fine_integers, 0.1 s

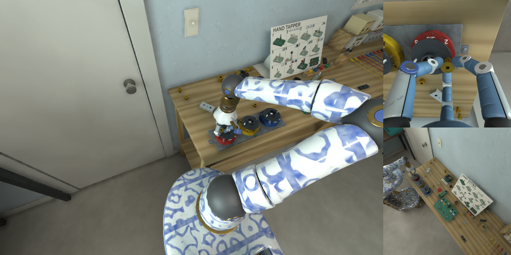R 332 -150 80, 1 -1 -100, 50 86 -1, 18, tips 0 -16 146, 15 9 146, -15 9 146. Base. Head -22 55. Camera 7 125 675, 53 -21 -82, -37 -93 0
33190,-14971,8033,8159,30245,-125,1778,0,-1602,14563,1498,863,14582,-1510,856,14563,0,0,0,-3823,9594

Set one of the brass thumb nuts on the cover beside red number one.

33061,-15022,8012,15240,27383,-21,287,0,280,13556,-972,-583,12895,908,-652,12882,-12,-2,-2,-3823,9595
